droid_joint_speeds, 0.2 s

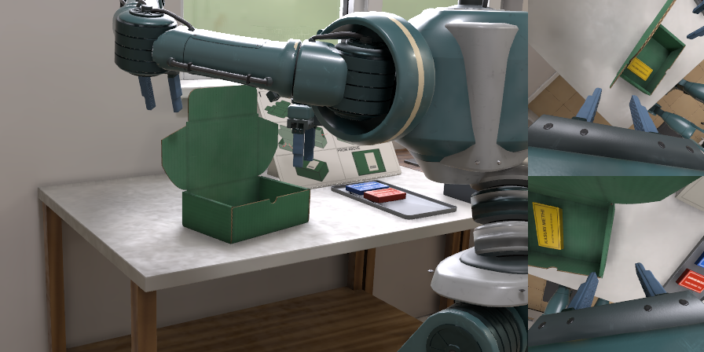R joints 85 34 -87 93 86 -90 34, 487 -134 131, 0 1 -100, 44 -90 -1, 66. L joints 98 37 -85 74 102 -86 -28, 574 177 264, 11 -28 -95, -92 -40 1, 50. Torso joints 329. Base. Camera -579 1004 465, 70 -67 -23, -69 -73 3

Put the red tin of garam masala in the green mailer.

[-0.04, 0.61, 0.03, 0.26, -0.01, -0.02, -0.93, 0.40, 0.00, 0.00, 0.00, 0.00, 0.00, 0.00, -0.01, 0.55, -0.001, 0.000, 0.000, 0.00]
